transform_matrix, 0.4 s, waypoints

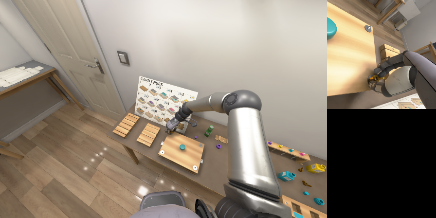R 474 -90 870, 0 0 -100, -32 95 0, 16, tips 13 25 104, 20 54 106, 5 54 106, -8 34 56. Base. Head -5 49. Camera 130 -9 1493, 66 -6 -75, -9 -100 0
matrix: -0.948 -0.317 0.001 0.474 -0.317 0.948 0.001 -0.090 -0.002 0.001 -1.000 0.870; gripper: 0.016; thumb: 0.013 0.025 0.104; index: 0.020 0.054 0.106; middle: 0.005 0.054 0.106; ring: -0.008 0.034 0.056
base: 0.000 0.000 0.000
head: -0.088 0.850

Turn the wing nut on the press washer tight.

matrix: -0.690 0.724 -0.001 0.475 0.724 0.690 -0.001 -0.088 0.000 -0.001 -1.000 0.870; thumb: 0.013 0.024 0.104; index: 0.020 0.054 0.105; middle: 0.005 0.054 0.105
